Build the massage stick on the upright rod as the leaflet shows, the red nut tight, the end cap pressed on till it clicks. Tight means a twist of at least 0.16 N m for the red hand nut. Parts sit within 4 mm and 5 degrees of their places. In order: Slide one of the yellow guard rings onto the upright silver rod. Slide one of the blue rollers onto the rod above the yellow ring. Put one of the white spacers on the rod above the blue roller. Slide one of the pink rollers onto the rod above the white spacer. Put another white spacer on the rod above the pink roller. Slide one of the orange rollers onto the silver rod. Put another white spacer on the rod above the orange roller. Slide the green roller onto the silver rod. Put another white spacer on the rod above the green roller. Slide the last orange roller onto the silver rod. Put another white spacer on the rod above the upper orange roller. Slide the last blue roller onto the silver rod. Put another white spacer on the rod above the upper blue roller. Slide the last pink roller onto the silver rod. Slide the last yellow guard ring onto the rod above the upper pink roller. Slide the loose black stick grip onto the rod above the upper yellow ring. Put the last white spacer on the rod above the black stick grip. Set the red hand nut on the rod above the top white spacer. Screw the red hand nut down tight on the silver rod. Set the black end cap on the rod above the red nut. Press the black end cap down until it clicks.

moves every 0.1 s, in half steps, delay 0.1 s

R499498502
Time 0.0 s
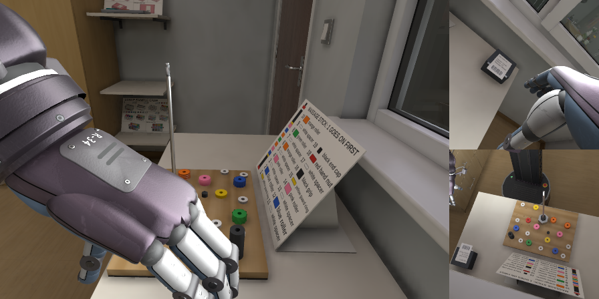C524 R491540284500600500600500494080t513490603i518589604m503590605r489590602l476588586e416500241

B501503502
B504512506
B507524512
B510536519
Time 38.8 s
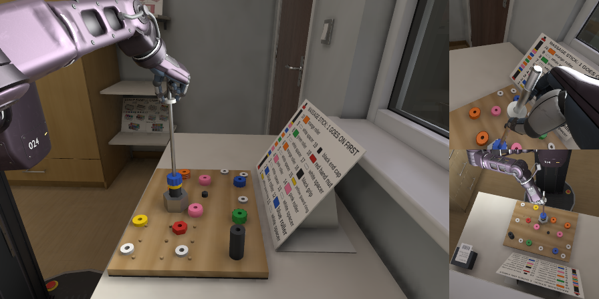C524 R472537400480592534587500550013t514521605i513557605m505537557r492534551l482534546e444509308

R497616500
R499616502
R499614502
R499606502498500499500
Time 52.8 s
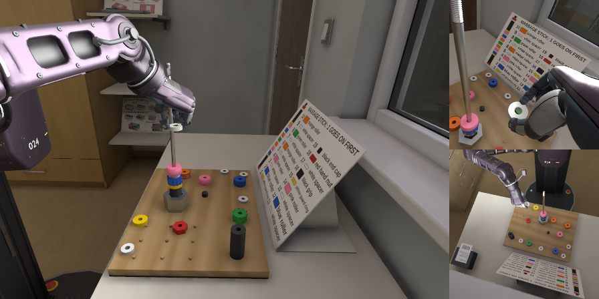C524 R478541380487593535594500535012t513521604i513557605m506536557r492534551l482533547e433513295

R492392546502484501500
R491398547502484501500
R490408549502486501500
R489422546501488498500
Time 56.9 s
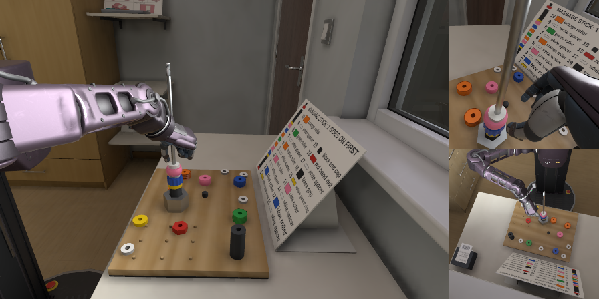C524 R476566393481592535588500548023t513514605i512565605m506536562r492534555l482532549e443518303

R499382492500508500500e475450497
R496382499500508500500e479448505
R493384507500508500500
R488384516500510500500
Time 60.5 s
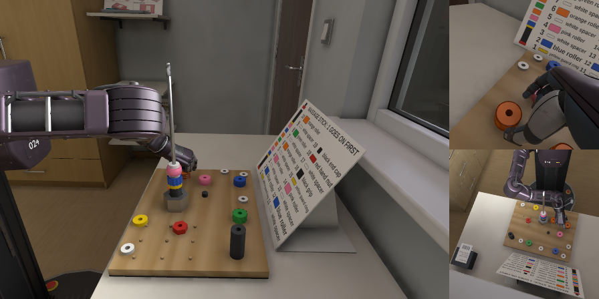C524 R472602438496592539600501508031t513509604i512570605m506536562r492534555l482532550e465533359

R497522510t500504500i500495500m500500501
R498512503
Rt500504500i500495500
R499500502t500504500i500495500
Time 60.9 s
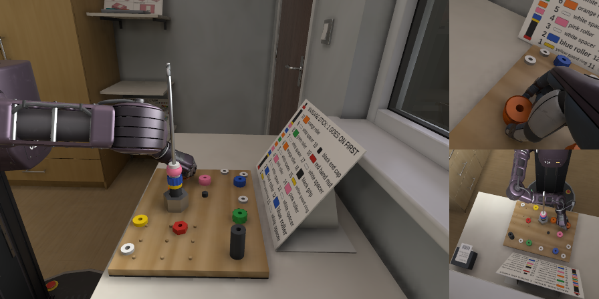C524 R472607440496592539600501508024t513514605i512564605m505536562r492533555l483532550e465540361

Rt500501500i501498500
Rt500505499i501494499m500500499l500501499
Rt500510498i501490498m500500497r500500498l500500498
R499490502t501512498i501488498
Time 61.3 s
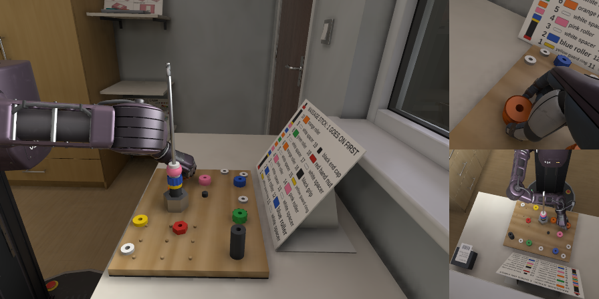C524 R472607440496592539600501508022t513515605i513562605m505536562r492533555l482533550e465540361

R499474502i501489498m500500497r500500497l500500498
R497448500t501513498i501487498m500500497l501500498
R494424498498498499500r500500498
R490404497498496499500m500500497r500500498l501500498e499430484
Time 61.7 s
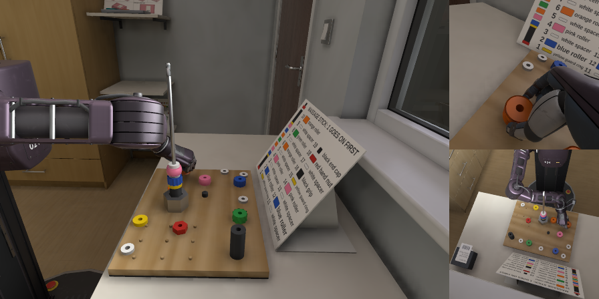C524 R472601440496592539600501508021t513516604i512562605m505536558r492533552l483533547e465537360

R485390497500494500500e493416485
R483384496500490500500m500500497r500500498l500500498e489412478
R481386492500488500500e485418470
R481386489500488500500m500500498r499500498e481422465
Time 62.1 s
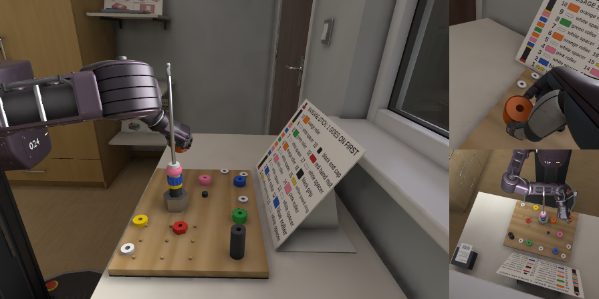C524 R469580439495592539599500513021t513516604i512561606m505536555r492533550l483533545e464522356

R482384485500488500500e477426459
R487386481500488500500e475432453
R492386477500486500500m500501499r500501499l500501499e471438450
R497386473502488501500e469446446
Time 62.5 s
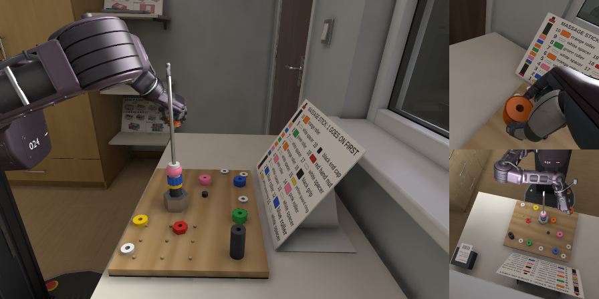C524 R467557436492592538598500521021t513516604i512561606m505536554r492533549l482533544e460508349

R498388472502488501500e468452448
R503390468502488501500
R505390465500488500500
R508392461500488500500
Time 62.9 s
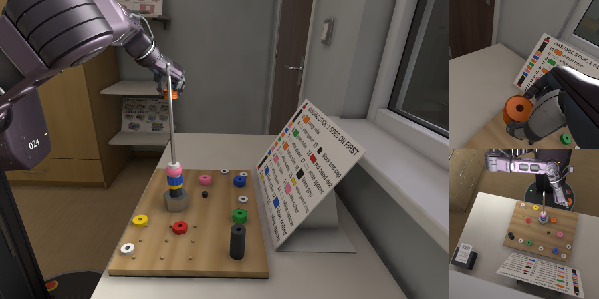C524 R467536429488592538596500529021t513516604i512561606m505537553r492534548l482534544e454498339

R510392458500488500500
R515396452502488501500
R518402444502488501500e470480459
R520420433500486500500e466482454
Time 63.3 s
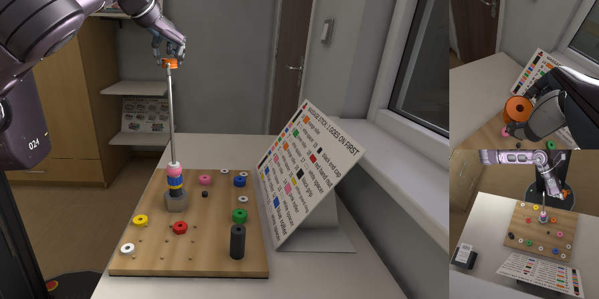C524 R469515420485591538593500537021t513516604i512561606m505537553r492534548l482534544e449494330

R523444423498484499500e466492447
R523478416497484498500e474510440
R521508415497486498500e482528436
R516522428497490498500e488534445
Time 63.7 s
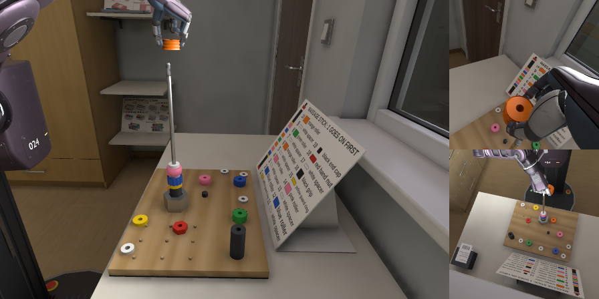C524 R474506404482592536589500546021t513516604i512561606m505537553r492534548l482534544e443493320

R511522446498494499500e490530459
R505514469
hold
hold
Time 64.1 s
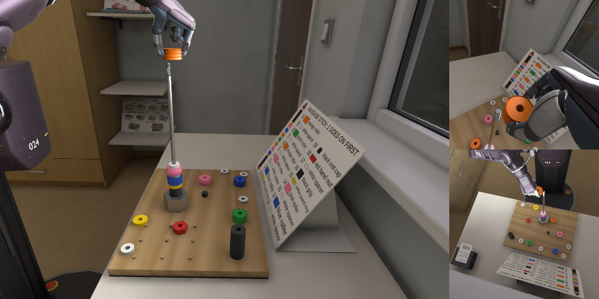C524 R476509394481592534587500549021t513516604i512561606m505537553r492534548l482534544e441498311

hold
hold
hold
R487498518
R479500534
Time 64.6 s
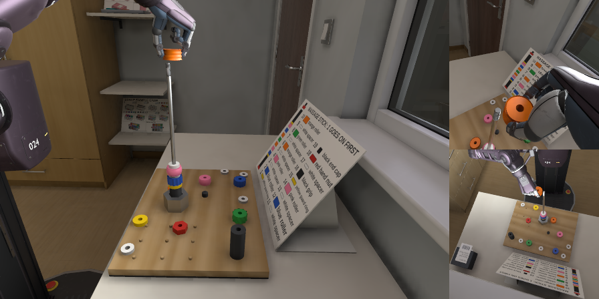C524 R476509394481592534587500549021t513516604i512561606m505537553r492534548l482534544e441499311

R476506537
R483512527
R491518513
R497526505500498500500
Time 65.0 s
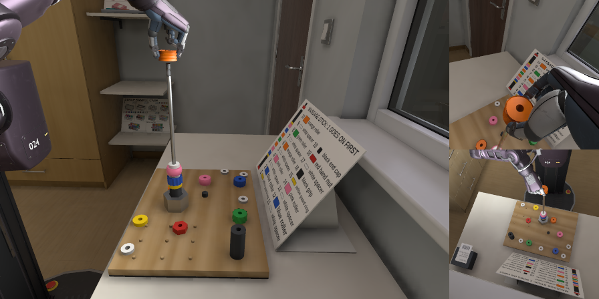C524 R472511400481592534587500549021t513516604i512561606m505537553r492534548l482534544e442497314

R499548502
R499576502
R499600502e506536477
R499616502e506540477
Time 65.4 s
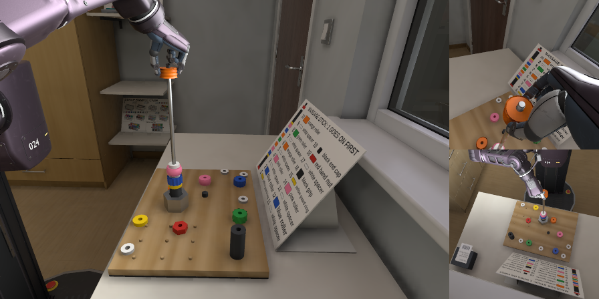C524 R472522400481592534587500550021t513516604i512561606m505537553r492534548l482534544e443501312

R499620502t500512498m500501500r500501499l500501499
R499622502
R499622502
R499620502
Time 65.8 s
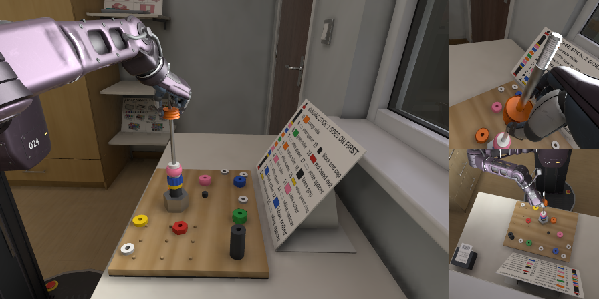C524 R472546400480592534587500550021t512516604i512561606m505538553r492535547l482535543e445510308

R497616500e513546499
R497604500i502487497r499501500e511544498
R497582500
R499558502t500509499i502490498r500501500
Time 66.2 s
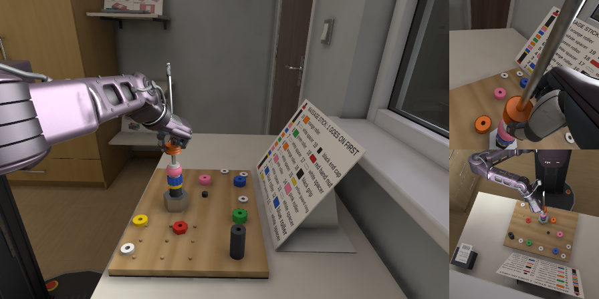C524 R472568400480592534586500550021t512516604i512561606m505538553r492535547l482535543e447520307

R499530502t500503500i500497500r501500500
R499514502t500499500i500501500r501499500
Rt500497500i499504500r500499500
R499500502t500495500i500505500
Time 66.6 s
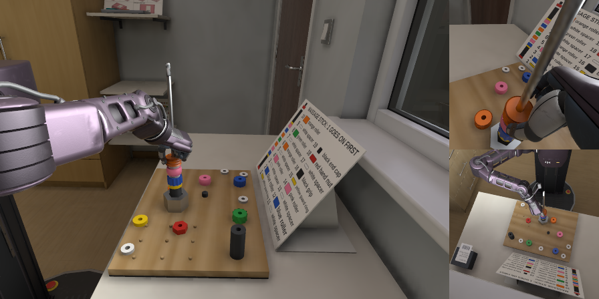C524 R472574400480592534586500550024t512514605i512563606m505538553r492535547l482535543e449524307

Rt500492500i500509500m500499504r499500503l500500502
Rt501496500i501506500m500498506r500499503l500499503
Ri501503500m500498506r500499506l500498505
R502496494t500501500m500500505l500499503
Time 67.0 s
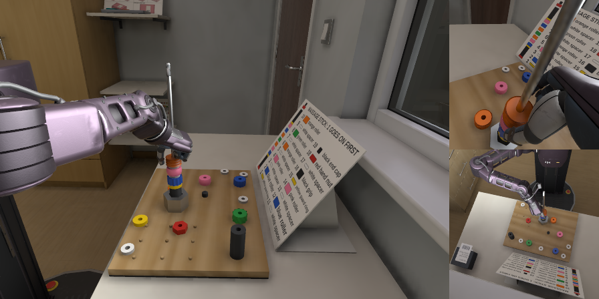C524 R472574400480592534587500550033t512508605i512570606m505537557r492534550l482534545e449524307

R511490481t500501500m500500504l500500503
R529486466t500505500i500497500r500500503l501500503
R546488459
R567498474502496501500i500496500
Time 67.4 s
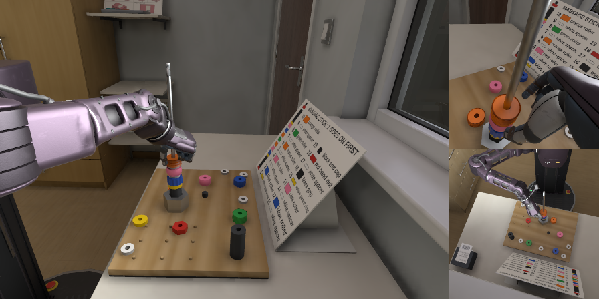C524 R476572396480592534587500550030t513510605i513569606m505536562r492533555l482533549e447524305

R587514502505494503500t500501500i500499500
R593530534505492503500t500506499i500494499m500500499r500501499l500500499e544514553
R591538559505492503500t500502499i500497499m500501500r500501500l499500500e556520576
R575542578503494502500t500507499i500492499m500500499r500500499l500500499
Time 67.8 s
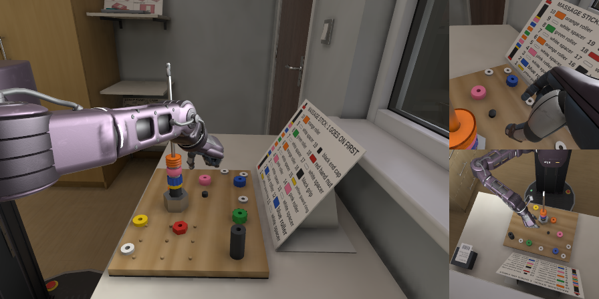C524 R492575397477591535584501554023t513515604i513564605m505536562r492534555l482533550e450526308

R556542594503496500500t500498500i500502500m500500501r500500501l500500501
R538544605
R526544612498500496500
R518546613e532524611
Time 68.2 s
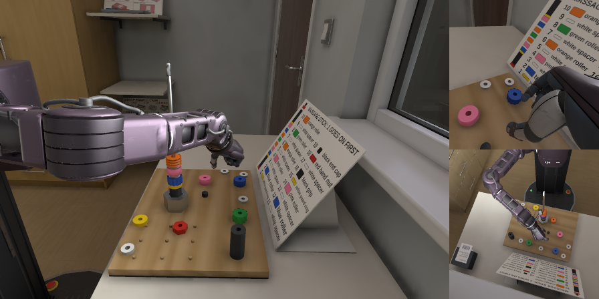C524 R503584415475590536583501556023t513515604i513564605m505536562r492534556l482533550e460531327

R514550612495500497500e524524615
R511550606495498497500e514528612
R510550600496498495500
R507544581
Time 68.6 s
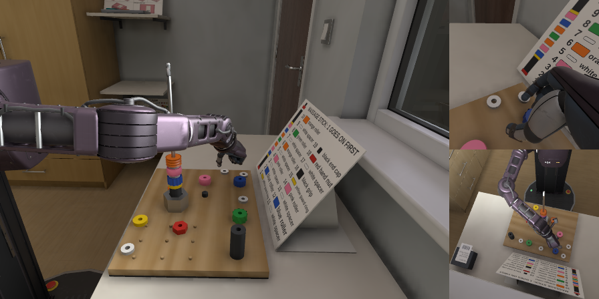C524 R507593435476591533582501557024t513514604i513565605m505536562r492534556l482533550e465537348

R501538557498500496500
R499524533
hold
R498502506
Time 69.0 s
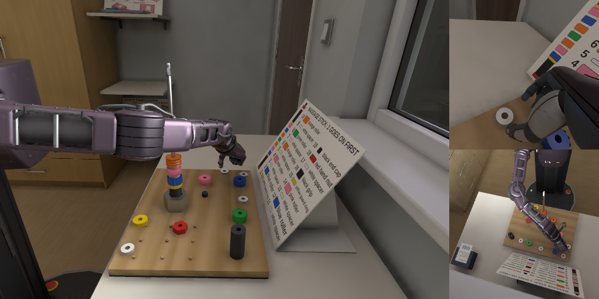C524 R507600445477592532582500557024t513514604i513565605m505536562r492534556l482533550e464543362

hold
hold
R494516508
R490532515t500505500i500495500m500500499r500500499l500500499
R488540516t500502500i500497500m499500500l500500499
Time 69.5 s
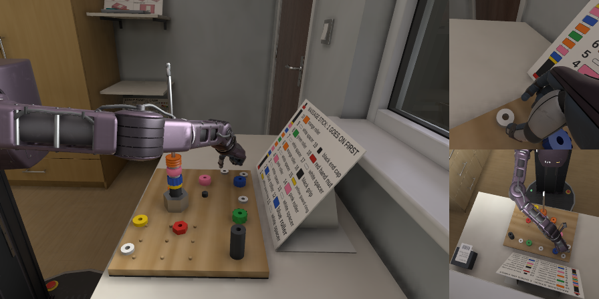C524 R507601446478592532582500557024t513514604i513565605m505536562r492534556l482533550e464543363

R491534513t500504500i500496500m500500499
R491522509t500503500i500497500m500500501l500500501
R494510505t500504500i500496500l500500501
Ri500496500
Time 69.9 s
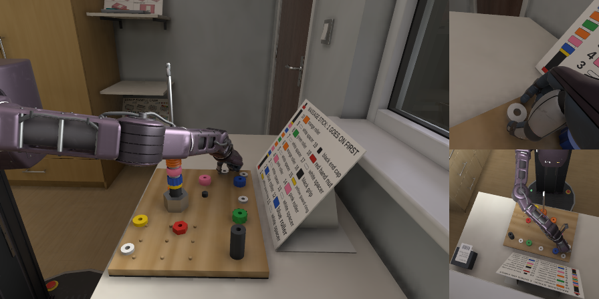C524 R506608449477592532582500557018t513518604i513561605m505536562r492534555l482533550e463548366

Rt500503500i500496500
Rt500504500i500496500
Rt500501500i500499500
Rt500505499i500495499m500500498r500500499l501500498
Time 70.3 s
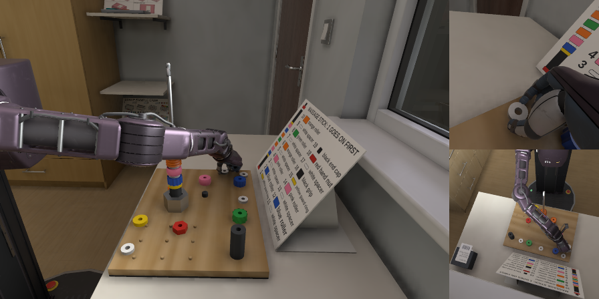C524 R505608449478592532582500557015t513520605i513558605m505536563r492534555l482533550e463548366

R499492502m500500497r500500497
R500474500t500507499i501494499
R497446493t500505499i501495499m500500497l500500498e508456481
R491416481502500501500i501496499m500500497r500500498l500500498
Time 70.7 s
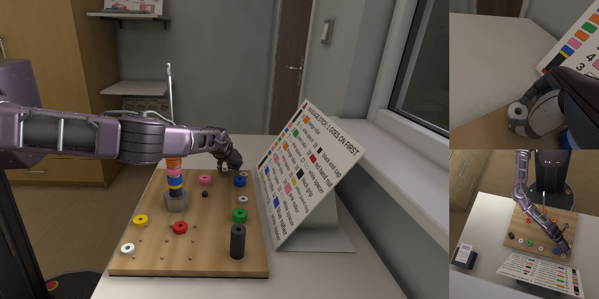C524 R506605449478592532582500557013t513521604i513557605m505536560r492534553l483533548e463547366

R487400466
R485392452503500502500r499501499l500501499
R484392442
R485394438e493432427
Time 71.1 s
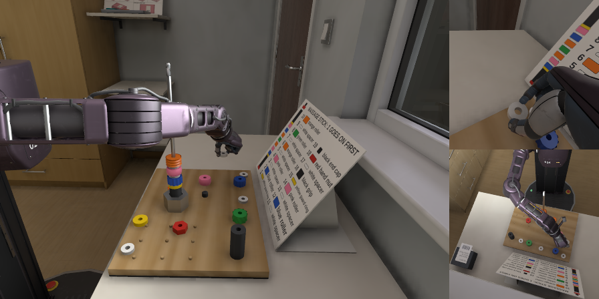C524 R503586442477591534582500557013t513521604i513558605m505536557r492534551l482533547e465534356

R488394438500500503500
R491392440499502502500i500494499r500500499l500500499
R492394443t501506499m500501499
R492392443
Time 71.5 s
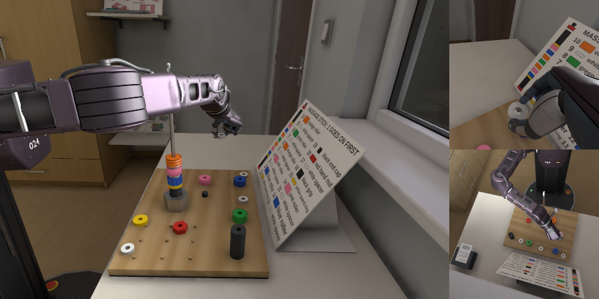C524 R502565429477591534583500556013t513521604i513557605m505536557r491535551l482534546e463522342

R490390441498502499500e476450451
R489392443m500500499r500501499e472448456
R486392446498502499500
R484392447497502500500t500504499i501495499
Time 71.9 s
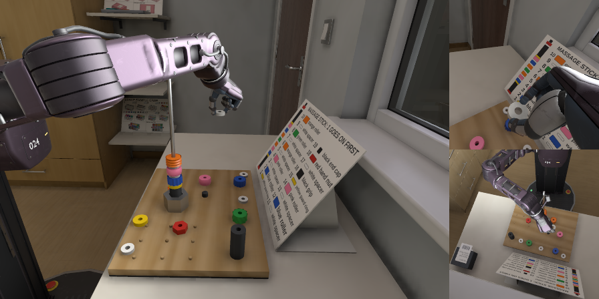C524 R500544418478591534584500555014t513521604i512557605m505537556r491535550l482534546e458512332

R479392446497504500500
R473394444497504500500m500500501r500500501
R459402447498504499500t501506499i501494499e462456463
R443410450498504499500
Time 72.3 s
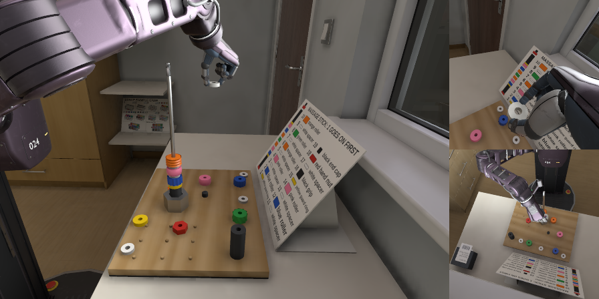C524 R496524407479592533585500553014t513521604i513557605m505537556r491535550l482534546e453504325

R425428454498504499500t500505499i500495499
R412452462500504500500t500506499i500494499r500500499
R418474474m500500499
R438488481499502502500
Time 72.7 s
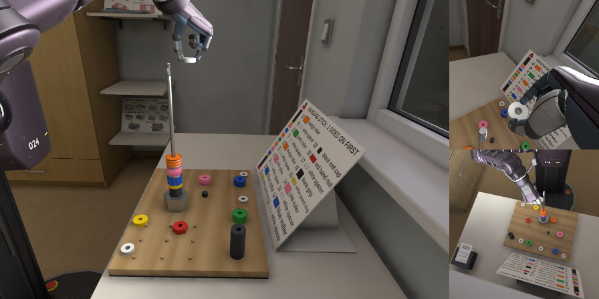C524 R482511398481592534586499550014t513521604i512557605m505537557r492535550l482534546e444498316

R462496488
Rt501505499
R494500501t501504500i501495499m500500501
Rr500500501
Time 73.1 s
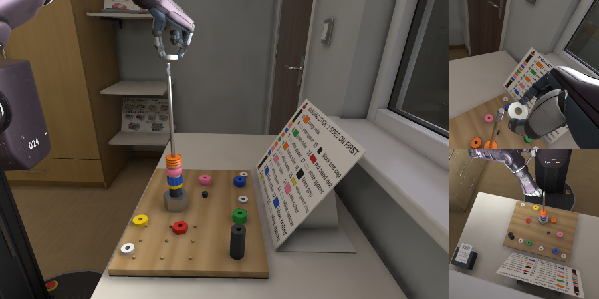C524 R475510395481592534587500550014t513521604i512557606m506537556r492535550l482534545e440498311

hold
R497500505t500505499
R488500516e497490505
R480502528e497486510
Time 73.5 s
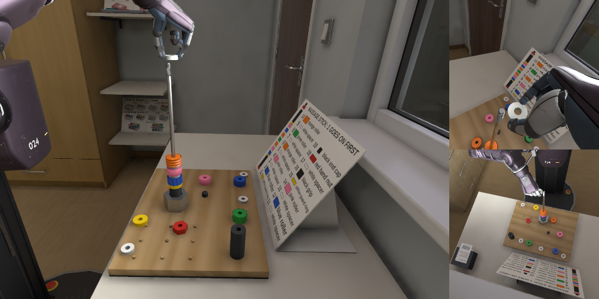C524 R475510396480592534587500550014t513520605i513557606m506537556r492535550l482534545e440497312

R480506528e499490509
R488512521
R496518509
R497526505
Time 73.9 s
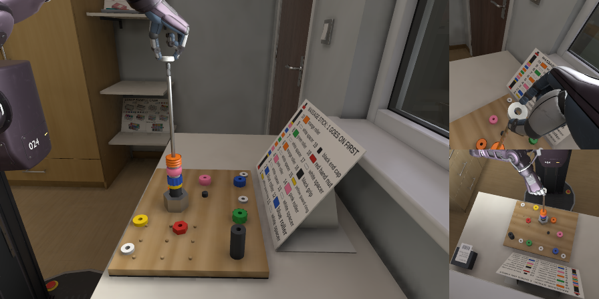C524 R472512400481592533587500550014t513520605i513557606m506537556r492535550l482534545e440496313

R499546502
R499570502
R499592502
R499604502e508538479
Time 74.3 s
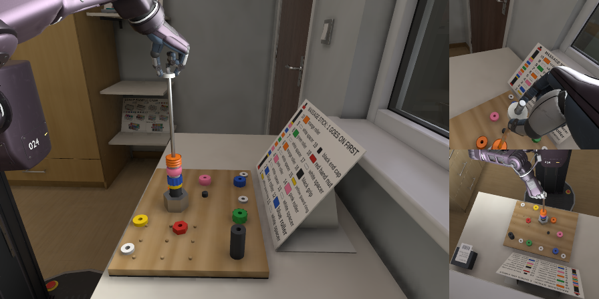C524 R472522400481592534587500550014t513520605i513557606m506537556r492535550l482534545e441499312

R499612502e508540481
R499612502e510542485
R496614502e514546490
R497612500e515546493
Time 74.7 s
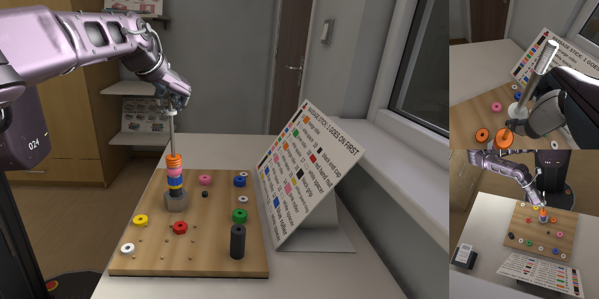C524 R472544400480592534587500550014t513520605i513557606m506537556r492535550l482534545e443507308

R497606500e515546496
R499594502e516544499
R498572503e513536499
R499550502t500504499i500497499e508528499
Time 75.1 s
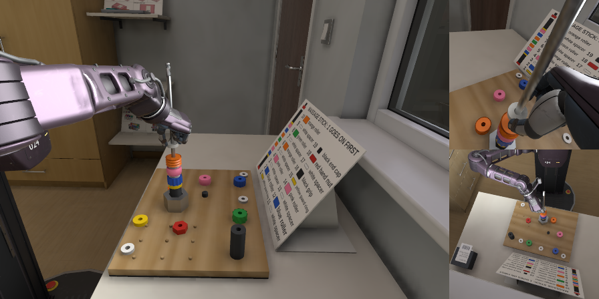C524 R472564400480592534587500550014t513520605i513557606m506537556r492535550l482534545e447516308

R499528502t500501500i500499500e504516498
R499512502t500499500i500501500e501506498
R499504502500500500500t500497500i500503500e500502500
Rt500495500i500505500e500502500
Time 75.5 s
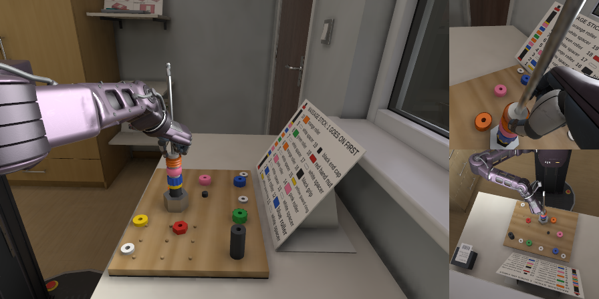C524 R472569400480592534587500550015t512520605i513558606m506537557r492535550l482534545e448520308

Rt500494500i500506500m500500503r500500502l500500501
Rt500497500i500504500m500500504r500498503l500500502
Rm500500504l500500502
R502496494m500500503r500499503
